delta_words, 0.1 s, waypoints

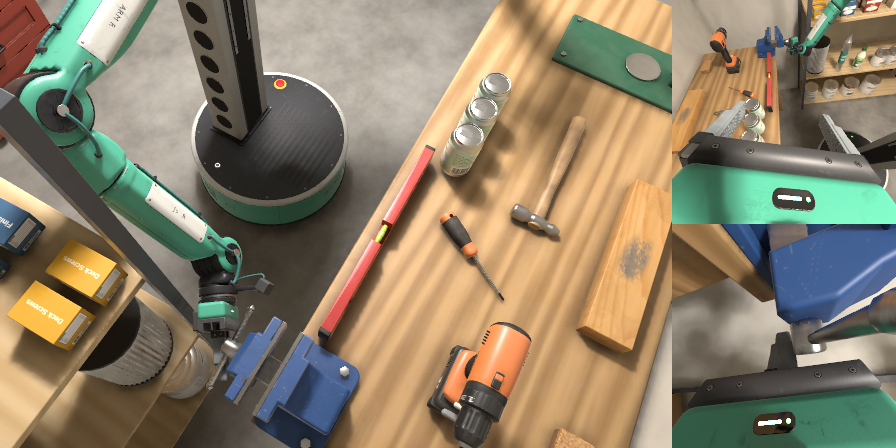R -153 927 116, 11 15 -98, -8 -98 -16, 0. L 275 572 812, -42 53 -74, -75 25 61, 110. Camera 937, 5 91 40, 100 -5 0

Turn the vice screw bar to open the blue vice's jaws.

R left 13 up 32 near 10 ccw 1 open 1 L left 2 up 1 tipaway 0
